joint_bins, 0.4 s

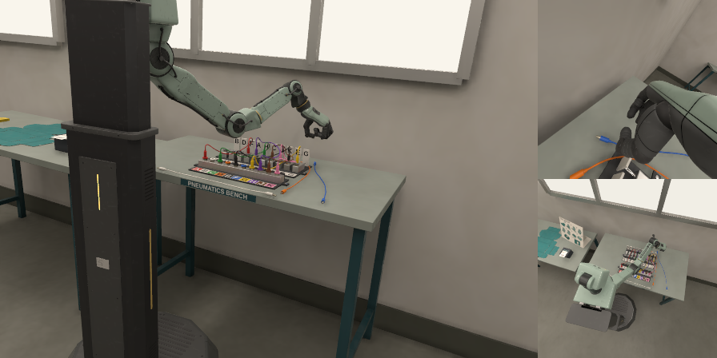R joints 28 49 68 -22 -85 55, 752 -413 988, 24 4 -97, 14 -99 0, 11, tips 22 35 128, 23 78 131, 8 52 90, -13 48 79. Torso joints 608. Base. Camera -1117 -837 1400, 90 31 -31, 34 -94 7

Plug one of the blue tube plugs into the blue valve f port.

128 127 125 128 132 130 26 128 128 128 128 128 128 128 128 128 128 128 128 128 127 128 128
